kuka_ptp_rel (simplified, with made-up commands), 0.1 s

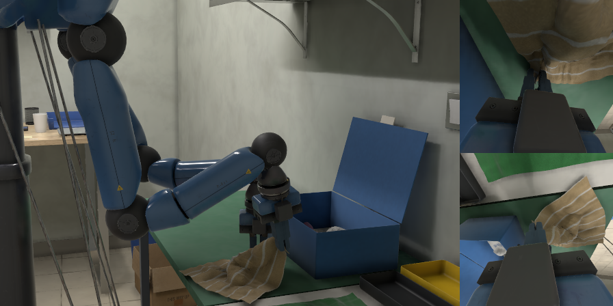R joints 13 3 119 10 -111 82, 462 -262 909, 21 12 -97, -98 1 -21, 2. L joints -39 24 74 0 -97 -70, 470 -97 814, 0 0 -100, -95 32 0, 13. Torso joints 687. Base. Camera -41 -1387 1334, 31 93 -18, 95 -32 0

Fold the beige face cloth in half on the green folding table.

R: PTP_REL {A1 0.01, A2 0.02, A3 -0.05, A4 0.00, A5 0.01, A6 -0.01}
R: GRIP(0.0)
L: PTP_REL {A1 -0.05, A2 -0.10, A3 0.13, A4 0.00, A5 0.01, A6 0.03}
L: GRIP(10.0)
